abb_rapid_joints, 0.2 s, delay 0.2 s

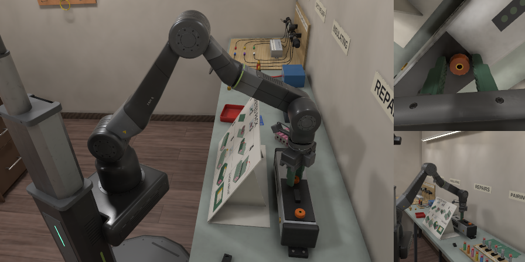R joints 64 48 70 0 63 -137, 254 -553 116, 0 0 -100, 95 -30 0, 34. Torso joints 443. Base. Camera -488 -692 787, 70 45 -56, 51 -86 -6
MoveAbsJ [64.3,47.6,69.7,0.0,62.6,-136.7], vmax, fine, tool0;
g_MoveTo 34.2;
Set_torso [443.2];
Set_base [0.0,0.0,0.0];

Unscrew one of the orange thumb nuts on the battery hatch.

MoveAbsJ [64.3,47.6,69.6,0.1,62.7,-80.2], vmax, fine, tool0;
Set_base [0.1,0.0,0.0];
